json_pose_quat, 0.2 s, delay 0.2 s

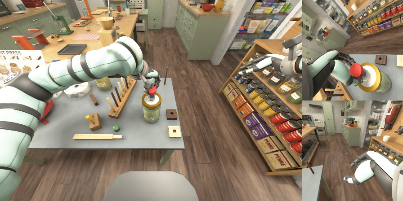R 489 -351 315, 41 50 -77, 77 -64 0, 19, tips 13 18 104, 13 61 105, 6 36 62. L 465 -5 237, 0 -1 -100, -79 61 0, 39, tips 12 -11 104, 20 -62 105, 5 -63 105. Base. Head 0 42. Camera 154 -2 540, 63 0 -77, 0 -100 0
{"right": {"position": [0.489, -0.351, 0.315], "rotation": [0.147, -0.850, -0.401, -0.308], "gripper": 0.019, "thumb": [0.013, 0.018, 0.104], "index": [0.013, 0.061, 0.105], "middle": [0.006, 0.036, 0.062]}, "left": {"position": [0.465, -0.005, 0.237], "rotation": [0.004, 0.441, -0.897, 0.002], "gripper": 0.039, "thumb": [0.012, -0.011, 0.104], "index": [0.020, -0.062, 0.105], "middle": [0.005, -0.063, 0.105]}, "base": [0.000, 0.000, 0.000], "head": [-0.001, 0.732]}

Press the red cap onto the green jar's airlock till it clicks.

{"right": {"rotation": [0.146, -0.850, -0.401, -0.308], "thumb": [0.013, 0.017, 0.104], "middle": [0.006, 0.037, 0.062]}, "left": {"gripper": 0.024, "thumb": [0.014, -0.025, 0.102], "index": [0.019, -0.056, 0.104], "middle": [0.005, -0.057, 0.103]}, "head": [-0.003, 0.731]}
